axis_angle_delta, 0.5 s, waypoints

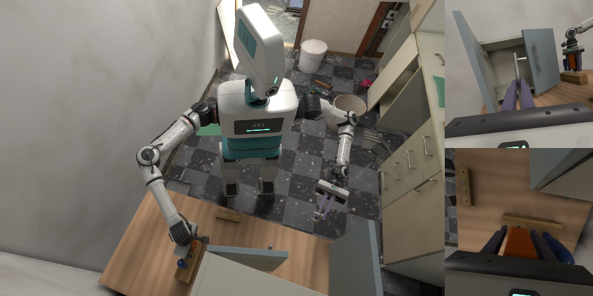R 549 -317 109, 0 0 -100, 94 -34 0, 66. L 479 231 212, 81 -59 7, -58 -81 -9, 11. Base. Camera 761 -130 1187, -56 -3 -83, 4 100 -6

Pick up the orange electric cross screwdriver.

right position: 0.0 0.0 0.0; gripper: 1.6
left position: 0.0 0.0 0.0; rotation: -0.51 -0.85 0.10 0.2; gripper: 0.0
base: 0.0 0.0 0.0
